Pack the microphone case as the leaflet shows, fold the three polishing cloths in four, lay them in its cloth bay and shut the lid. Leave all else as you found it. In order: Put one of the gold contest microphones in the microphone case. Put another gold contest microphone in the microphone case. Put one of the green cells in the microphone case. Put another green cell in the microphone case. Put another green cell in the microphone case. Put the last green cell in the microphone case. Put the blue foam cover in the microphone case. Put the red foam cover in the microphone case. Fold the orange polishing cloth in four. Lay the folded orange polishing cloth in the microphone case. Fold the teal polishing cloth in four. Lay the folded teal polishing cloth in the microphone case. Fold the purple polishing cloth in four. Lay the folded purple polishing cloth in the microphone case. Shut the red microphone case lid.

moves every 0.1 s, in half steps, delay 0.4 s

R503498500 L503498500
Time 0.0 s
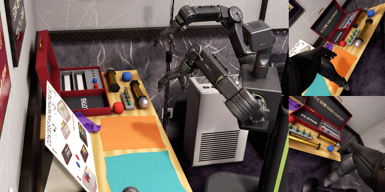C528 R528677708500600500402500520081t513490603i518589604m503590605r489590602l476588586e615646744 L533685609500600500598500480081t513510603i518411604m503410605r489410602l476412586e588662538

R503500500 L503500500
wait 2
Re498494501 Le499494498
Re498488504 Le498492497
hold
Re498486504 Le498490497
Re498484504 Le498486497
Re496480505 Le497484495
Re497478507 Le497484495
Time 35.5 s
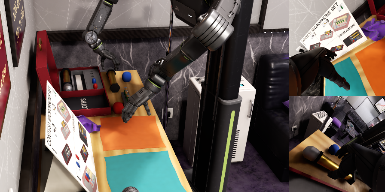C528 R457710714500600500599500512050t512508604i518570605m504570605r489571602l477573592e470605727 L497685553500600500592500540081t513510603i518411604m503410605r489410602l476412586e552590518

R509510499501500502500t500502500i500499500m500499500r500498500l500499500
R514522500t500505500i500497500r500497500l500497500
R516530498t501514499i500493500m500497500
R514532500t500503500i500498500m500499500
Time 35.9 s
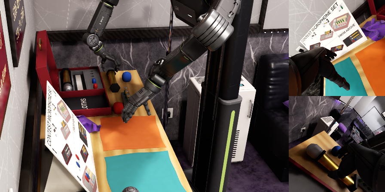C528 R458712714501600500597500525050t512508604i518570605m504570605r489571602l477573592e470607726 L497685553500600500592500540081t513510603i518411604m503410605r489410602l476412586e552590518

R510532500t500498500i500501500m500498500
R506530501
R503530500t500496500
R502528499
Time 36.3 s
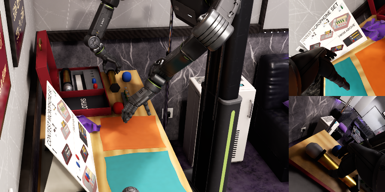C528 R459715714500600500597500526042t513513604i518567605m504569605r489568602l477570592e470609725 L497685553500600500592500540081t513510603i518411604m503410605r489410602l476412586e552590518

R503518500
R503508500
hold
hold
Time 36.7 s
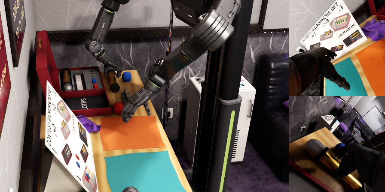C528 R460721714500600500597500525043t512512604i518568605m504568605r489568602l477570592e471614722 L497685553500600500592500540081t513510603i518411604m503410605r489410602l476412586e552590518

hold
hold
hold
R500498500
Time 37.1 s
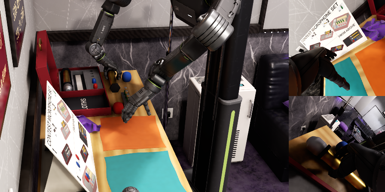C528 R460724714500600500597500525044t512511604i518568605m504567605r489568602l477570592e471616720 L497685553500600500592500540081t513510603i518411604m503410605r489410602l476412586e552590518

hold
hold
R501500502
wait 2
Rt500503500i500497500m500498500r500497500l499498500
Rt500505500i500495500m500495500r500495500l499496500
Rr500495500
Rt500504500i500495500m500496500r500495500l500496500
Rt500504500i500501500m500496500r500495500l500496500
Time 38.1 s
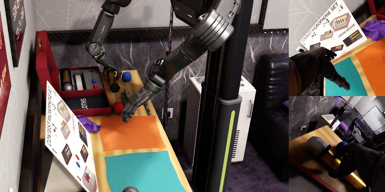C528 R460724714500600500597500525044t512511604i518568605m504567605r489568602l477570592e471616720 L497685553500600500592500540081t513510603i518411604m503410605r489410602l476412586e552590518

Rt500501500m500496500r500495500l500496500
Ri500499500m500501500l500495500
Rt501512498i500492499m500498499r500498500
Rt502524494i499486498m500495499r501497499
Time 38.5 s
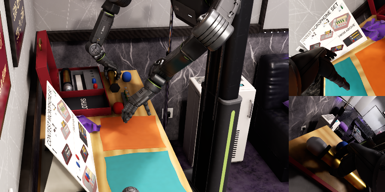C528 R460724714500600500597500525035t513515604i518563605m504562605r489562602l477565592e471616720 L497685553500600500592500540081t513510603i518411604m503410605r489410602l476412586e552590518

Rt503531490i499484496m500492498r501495499
Rr501494498
Rt502530489i500482495m500491497l500498500
hold
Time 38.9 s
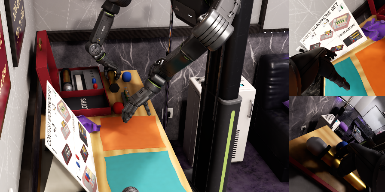C528 R460724714500600500597500526033t513516604i518562605m504561605r489560603l477559592e471616720 L497685553500600500592500540081t513510603i518411604m503410605r489410602l476412586e552590518

Rr500495499
hold
hold
R502478499
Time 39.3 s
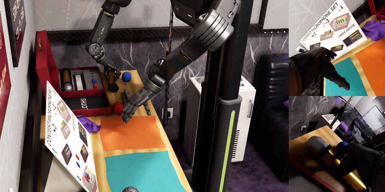C528 R460724714500600500597500526030t514518604i518562605m503561605r490559602l477558592e471616720 L497685553500600500592500540081t513510603i518411604m503410605r489410602l476412586e552590518

R502458499
R500444500
R500440500
R499444498500502500500
R497452495500506500500
R494464495500518500500
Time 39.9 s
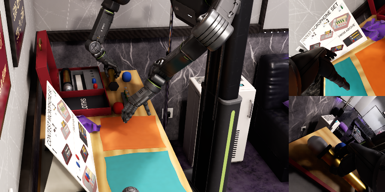C528 R460720714500600500597500526030t514518604i518562605m503561605r489559602l477558592e471614722 L497685553500600500592500540081t513510603i518411604m503410605r489410602l476412586e552590518

R490472493500532500500
R489480491500542500500
R487484492500546500500t500530489
R487486492500546500500
